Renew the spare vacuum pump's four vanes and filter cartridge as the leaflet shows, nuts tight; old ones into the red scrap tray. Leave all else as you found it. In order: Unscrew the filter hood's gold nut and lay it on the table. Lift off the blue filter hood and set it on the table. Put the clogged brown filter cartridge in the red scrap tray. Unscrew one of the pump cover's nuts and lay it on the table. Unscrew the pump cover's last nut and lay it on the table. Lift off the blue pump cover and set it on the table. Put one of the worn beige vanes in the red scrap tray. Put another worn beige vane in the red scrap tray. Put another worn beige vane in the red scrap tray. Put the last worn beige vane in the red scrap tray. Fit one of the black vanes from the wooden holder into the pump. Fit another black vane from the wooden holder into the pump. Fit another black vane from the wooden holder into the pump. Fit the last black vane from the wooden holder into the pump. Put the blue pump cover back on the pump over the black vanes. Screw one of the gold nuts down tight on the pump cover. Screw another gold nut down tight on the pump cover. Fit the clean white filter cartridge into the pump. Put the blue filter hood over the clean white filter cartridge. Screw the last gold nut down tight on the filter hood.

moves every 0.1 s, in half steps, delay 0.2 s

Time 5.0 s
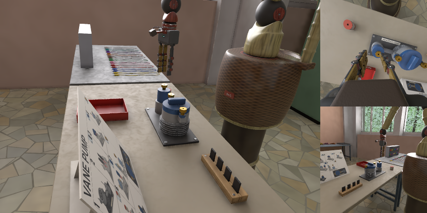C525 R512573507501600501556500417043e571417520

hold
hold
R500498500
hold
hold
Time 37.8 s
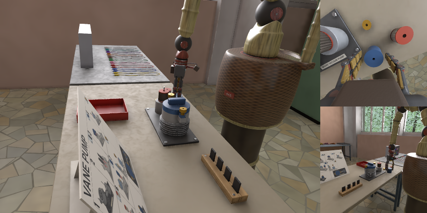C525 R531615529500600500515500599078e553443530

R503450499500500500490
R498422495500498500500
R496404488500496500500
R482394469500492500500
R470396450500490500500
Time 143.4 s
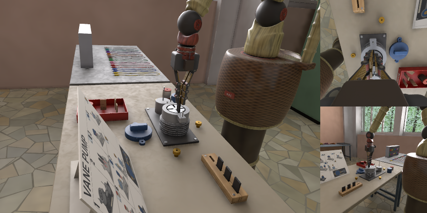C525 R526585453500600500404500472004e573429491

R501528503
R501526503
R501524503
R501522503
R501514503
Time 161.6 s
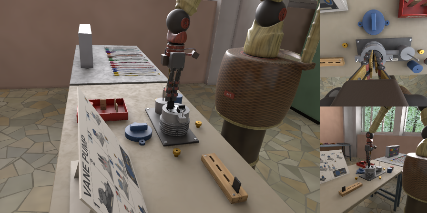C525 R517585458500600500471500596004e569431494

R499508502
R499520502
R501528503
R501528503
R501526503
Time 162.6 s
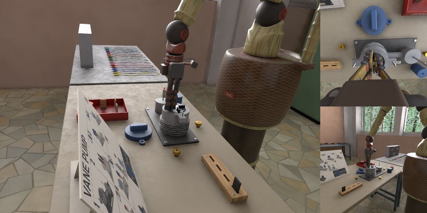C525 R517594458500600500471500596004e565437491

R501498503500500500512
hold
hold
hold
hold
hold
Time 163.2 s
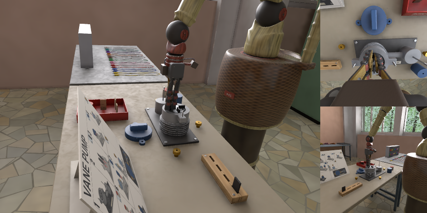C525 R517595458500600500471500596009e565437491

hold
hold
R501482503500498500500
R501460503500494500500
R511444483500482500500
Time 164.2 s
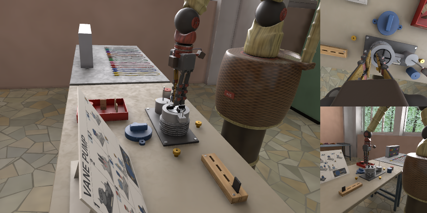C525 R524583446499600500445500583018e573430489

R563514394498444499500
R565522394499444497500
R564528396499444497500
R562530395498444499500
R562530395498444499500
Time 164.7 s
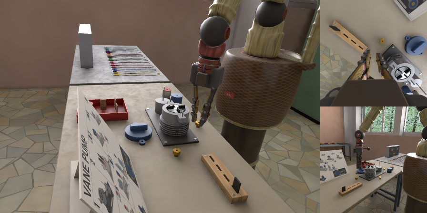C525 R541587416500600501411499545018e581436472

R562530395498444499500
R562530395496444499500
R560528397496444499500
R552524411498452499500
R541518432498464499500
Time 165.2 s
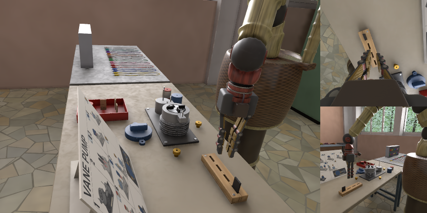C525 R558596388500600501400500495018e588448455

R525510458496478500500
R510502485496490500500
R502496501498498499500
hold
hold
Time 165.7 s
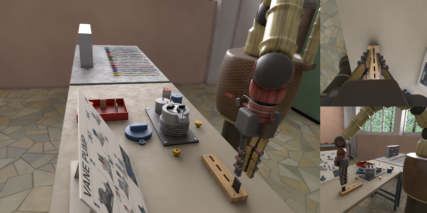C525 R566600374500600500404500471018e593457446

R499518502
R499538502
R499546504
R497538501
R500522504
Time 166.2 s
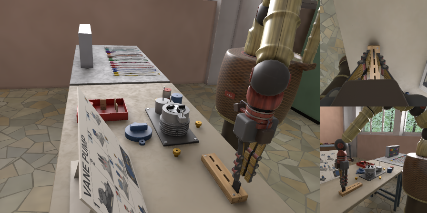C525 R565606374500600501404500472018e592460444

hold
hold
R500496504500500500482
hold
R499496502
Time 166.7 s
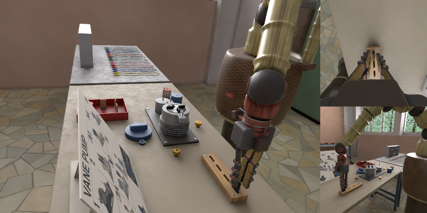C525 R565610375500600500404500472018e592464443

hold
hold
hold
R501496503
hold
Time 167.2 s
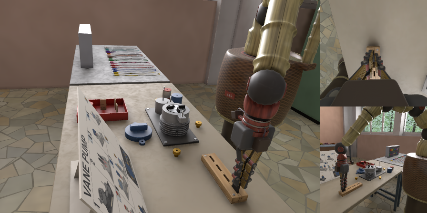C525 R565610375500600500404500472005e591464443

hold
hold
R501474503
R500452504498504499500
R498424510498528499500
R493414523500554500500
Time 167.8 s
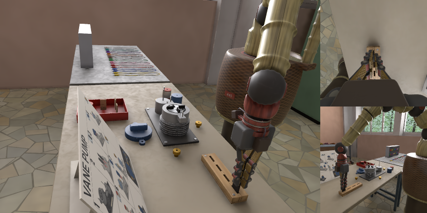C525 R565609375500600500404500472004e592463443

R478422551500574500500
R464442587501586498500
R456456607501592498500
R453460609501594498500
R456462607503594499500
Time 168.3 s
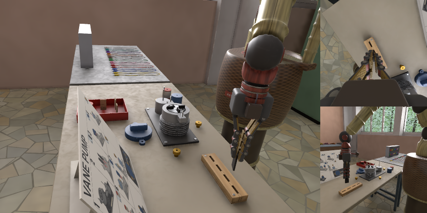C525 R561591385500600499403500522004e591446454

R456462607503594499500
R456462607502594501500
R455464609503592499500
R453462609503592499500
R453464609503594499500
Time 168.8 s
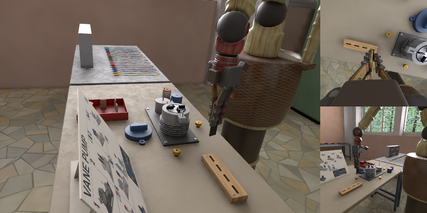C525 R549581413500600499454501589004e587432472

R453470610502594501500
R452478612502594501500
R452486612500592500500
R452494612500592500500
R453502610502592501500
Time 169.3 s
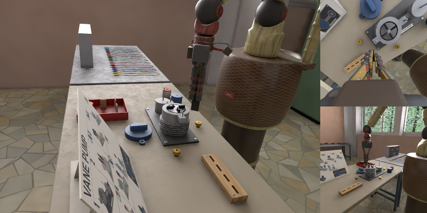C525 R538574438500600499529501596004e584423490

R458512602503588499500
R471526570502570501500
R485536539502548501500
R494526515502526501500
hold
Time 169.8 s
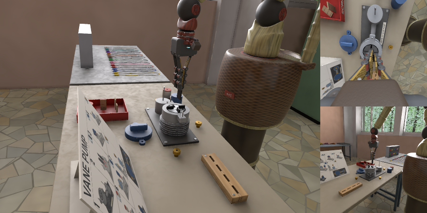C525 R525576466501600499592500539004e578422501

hold
hold
R494512500
R484526496
R486528497
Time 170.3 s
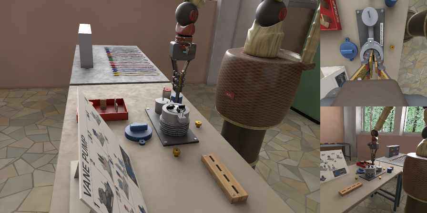C525 R525579468500600500596500528004e576424501

R496520500
R501508503
R503500503
hold
hold
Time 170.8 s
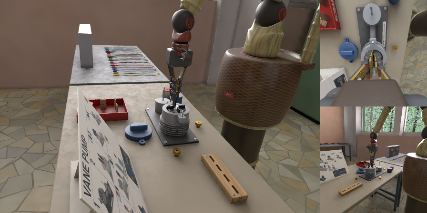C525 R522586467500600500596500528004e571428498

hold
hold
hold
R502498501
hold
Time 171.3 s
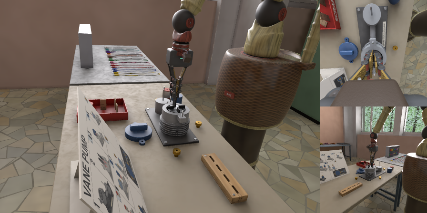C525 R522586467500600500596500528004e571428498

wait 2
R501508503
R501520503
R501526503
R501526503
R501526503
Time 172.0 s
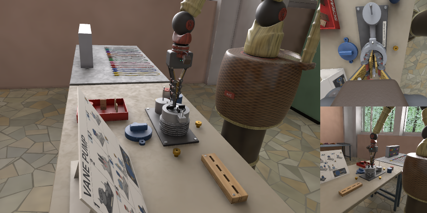C525 R522588467500600500596500528004e570430497

R501524503
R501514503
hold
hold
R503502503500500500512
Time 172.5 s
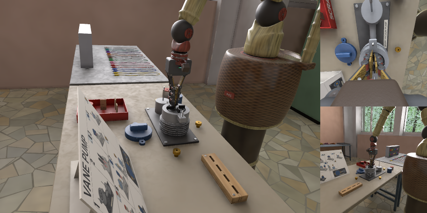C525 R522594467500600500596500528004e567434496

hold
hold
hold
hold
hold
hold
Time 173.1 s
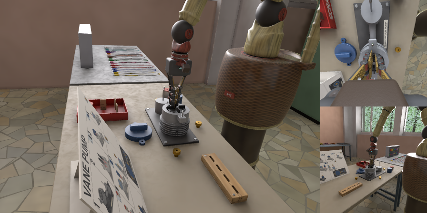C525 R522595467500600500596500528010e567434495

hold
R501488503500498500500
R501470503500494500500
R493446497500474500524
R478428491500442500500
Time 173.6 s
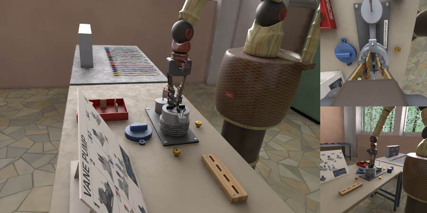C525 R522594467500600500596500529018e567434496

R452440479500418500500
R423480466500406500500
R405518457503402499500
R400536455502402501500
R409546458499404502500
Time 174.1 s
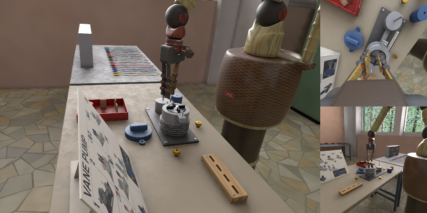C525 R513582462500600499567501575027e568430497

R427558467499408502500
R447560477499420502500
R463550484499438504500
R480530490497462503500
R493512497499484502500
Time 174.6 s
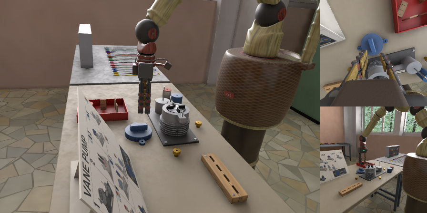C525 R491596452501600501489499599042e552449488

R499498502499496502500
hold
hold
R501514503
R501532503
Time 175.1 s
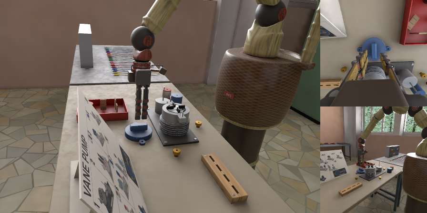C525 R488601451500600500471500596042e549453487

R501548503
R500554500
R502546501
R503530503
R503512503
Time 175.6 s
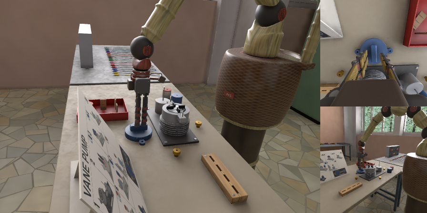C525 R488610450500600500471500596042e546460486

hold
hold
R500496500500500500460
R499496502500500500460
R499496502500500500460
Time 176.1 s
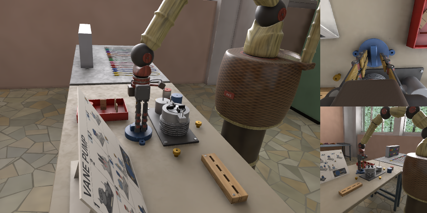C525 R488615451500600500471500596042e545463485

R501496503
hold
R502496501500500500465
hold
hold
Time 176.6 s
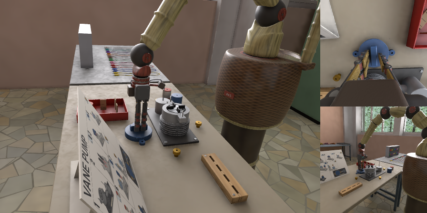C525 R488615451500600500471500596028e545463485

hold
hold
hold
R501496503
hold
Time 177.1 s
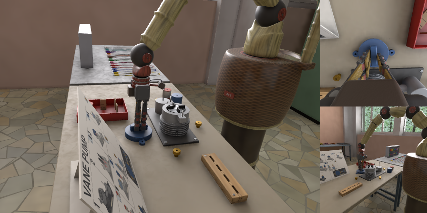C525 R488615450500600500471500596022e545463485

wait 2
R501472503
R503444503
R507406503
R517382507
R525370508
R536376512
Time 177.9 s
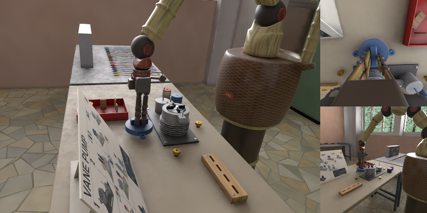C525 R488605451500600500471500596022e548455487

R566404519
R595434526
R616464532
R616480532
R598494530
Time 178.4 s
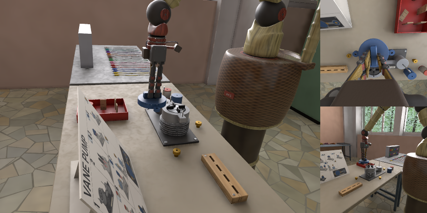C525 R502579455499600500471500596022e565432494

R569498521
R534498511
R510498506
R500496504498500499500
hold
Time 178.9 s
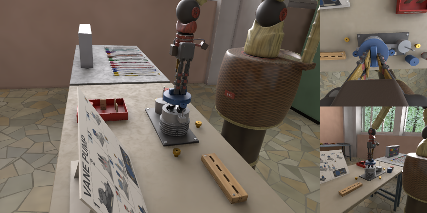C525 R524577460500600500471500596022e577424497

hold
hold
hold
R500508500
R500520500500502500500
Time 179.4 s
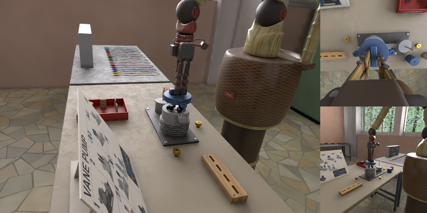C525 R524577461500600500471500596022e577423498

R502522501
R501514503
R501506503
hold
hold
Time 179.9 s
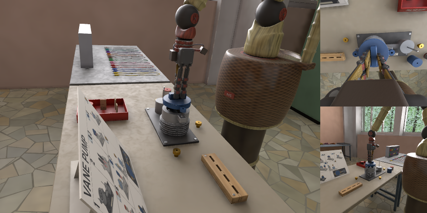C525 R524582460500600500472500596022e575426496

R500504504
R501516503
R501522503
R499518502
R501508503
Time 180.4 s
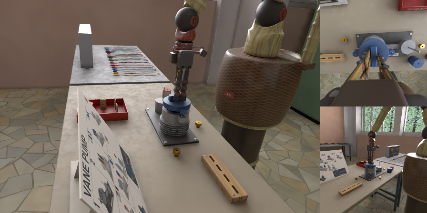C525 R524584460500600500472500596022e573428495

hold
hold
hold
R501498503500500500518
hold
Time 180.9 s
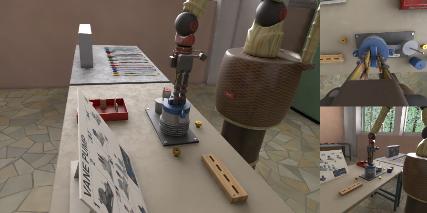C525 R524587460500600500472500596022e572430494

hold
hold
hold
hold
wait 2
R499494504
